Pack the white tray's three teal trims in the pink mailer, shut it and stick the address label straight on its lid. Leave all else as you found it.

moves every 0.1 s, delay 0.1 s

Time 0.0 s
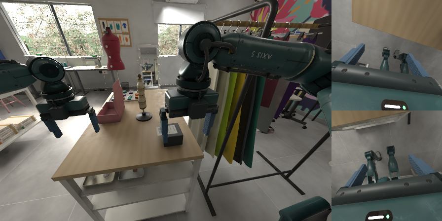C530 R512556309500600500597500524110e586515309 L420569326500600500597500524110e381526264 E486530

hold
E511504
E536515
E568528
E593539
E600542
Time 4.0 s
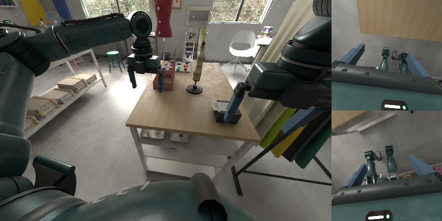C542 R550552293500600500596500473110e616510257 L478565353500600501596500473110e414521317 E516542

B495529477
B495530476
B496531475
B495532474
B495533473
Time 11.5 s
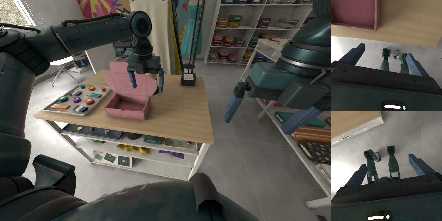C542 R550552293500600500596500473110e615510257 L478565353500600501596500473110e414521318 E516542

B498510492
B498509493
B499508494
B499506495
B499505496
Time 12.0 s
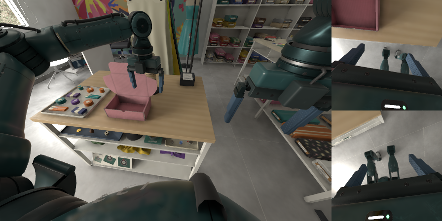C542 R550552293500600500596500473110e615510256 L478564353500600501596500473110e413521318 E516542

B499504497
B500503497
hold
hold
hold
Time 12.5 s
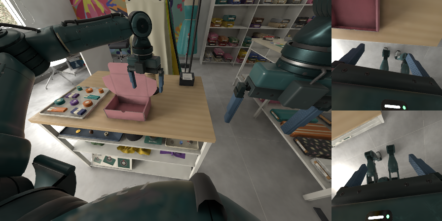C542 R550552293500600500596500473110e615510256 L478565353500600501596500473110e413521318 E516542

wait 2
B500501500
B501504501
B502508502
B504512503
B505516505
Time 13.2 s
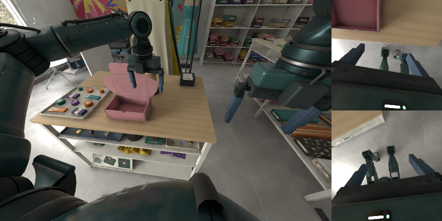C542 R550552293500600500596500473110e614510256 L478564353500600501596500473110e413521318 E516542

B506519506
B506523507
B507527507
B508530508
B509532509
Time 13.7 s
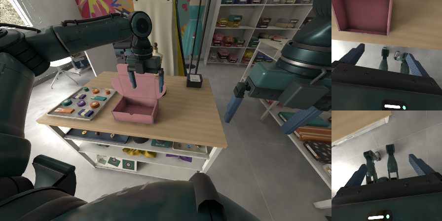C542 R550552293500600500596500473110e614510256 L478564353500600501596500473110e413521318 E516542

B510534510
B510536510
B511538511
B511539511
B511539511
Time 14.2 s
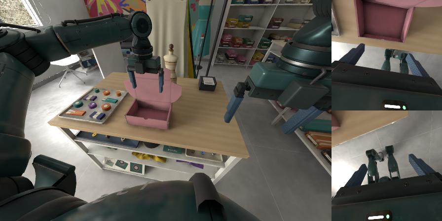C542 R550552293500600500596500473110e615510256 L478564353500600501596500473110e413521318 E516542

B511539511
B511539511
B511539511
B510538511
B510536510
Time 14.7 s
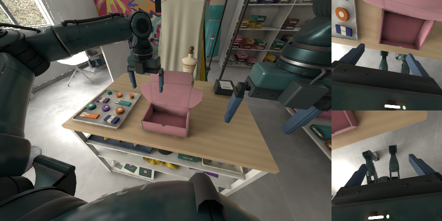C542 R550552293500600500596500473110e615510256 L478565353500600501596500473110e413521318 E516542

B509534510
B509531509
B508528508
B507526507
B506523506
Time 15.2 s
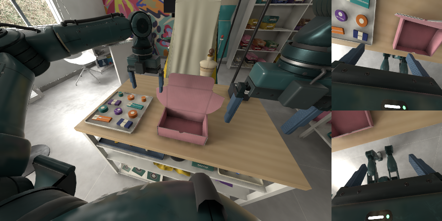C542 R550552293500600500596500473110e615510256 L478565353500600501596500473110e413521318 E516542

B506519506
B505514505
B503511503
B501507501
hold
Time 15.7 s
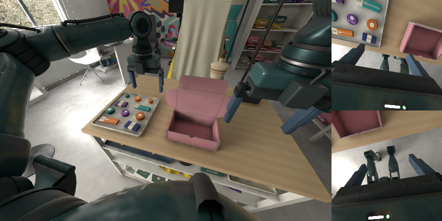C542 R550552293500600500596500473110e615510256 L478565353500600501596500473110e413521318 E516542

hold
hold
L491505503500495500460
L481511506500490500500
L469518511500483500500
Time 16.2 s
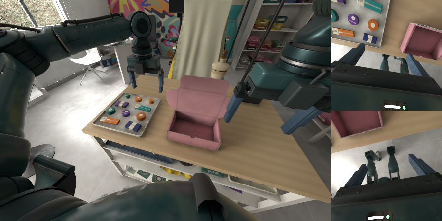C542 R550552293500600500596500473110e614510256 L477565354500600501597500475110e412522318 E516542

L460523514500478500500
L454526516500475500500
L453528517500474500500
L452528517500474500500e477512486
L452528517500474500500e480509486
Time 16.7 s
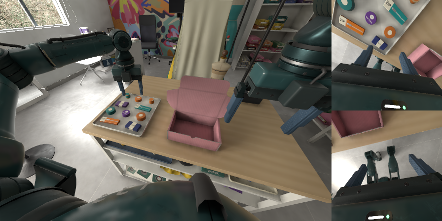C542 R550552293500600500596500473110e615510256 L457577361500600500599500514070e400529313 E516542

L452527517500474500500
L453527517500474500500
L453527517500474500500
L452527517500474501500
L453527516500474501500
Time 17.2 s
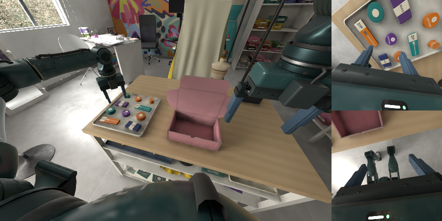C542 R550552293500600500596500473110e615510256 L431592370500600500581500558070e392535307 E516542

L457525515501476500500
L466519512501481500500e499505500
L477513509500488500500e501501500
L489506505500494500500
hold
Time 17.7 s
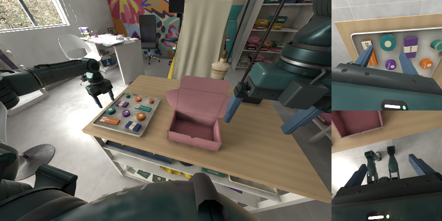C542 R550552293500600500596500473110e615510256 L412603377500600500554500584070e390539306 E516542

hold
hold
L502510500
L504521500
L504529500
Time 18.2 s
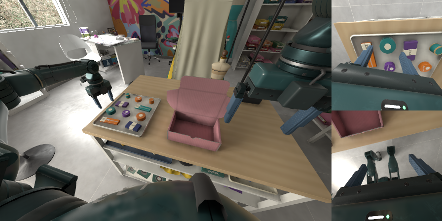C542 R550552293500600500596500473110e615510256 L411605377500600500552500585070e391540306 E516542

L502529500
L500526500
L500521500
L500512500
hold
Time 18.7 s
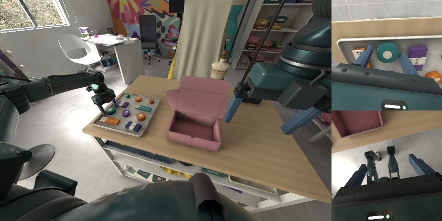C542 R550552293500600500596500473110e615510256 L412619377500600499552500585070e393545308 E516542

L500500500
hold
L500500500500500500460
L500500500500500500460
L500500500500500500460
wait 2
L500500500500500500460
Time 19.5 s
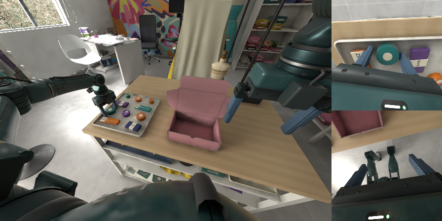C542 R550552293500600500596500473110e615510256 L412620377500600500552500585063e393545308 E516542

L500500500500500500460
L500500500500500500490
L500498500500500500490
L500489500500500500490
L502477500
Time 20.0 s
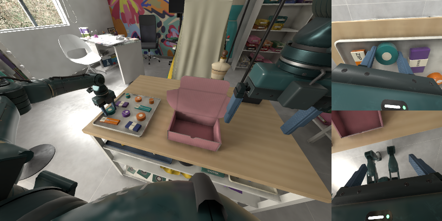C542 R550552293500600500596500473110e615510256 L412620377500600499552500585052e393545308 E516542

L510468496
L521466490e496485495
L537476483e498487498
L550489477e501494501
L555497474e506496506
